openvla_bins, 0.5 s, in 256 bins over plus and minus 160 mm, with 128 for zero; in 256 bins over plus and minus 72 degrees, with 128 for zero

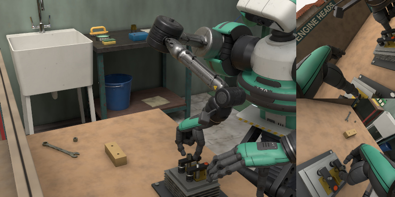R 118 159 1002, 2 93 38, -80 -21 56, 12, tips 15 28 124, 15 67 125, 7 43 71, -10 41 63, -21 38 57. L 196 189 783, -33 85 40, 92 39 -8, 96, tips 15 12 123, 21 -106 124, 4 -106 125, -13 -107 122, -28 -104 102. Base. Camera 1441, -2 -92 -38

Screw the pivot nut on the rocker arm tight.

127 128 127 127 67 103 30 128 128 128 128 128 128 128 129 130 128 127 130 128 128 129 128 128 128 128 128 128 255 128 128 128 128 128 128 128 128 128 128 128 128 128 128 128 128 128 128
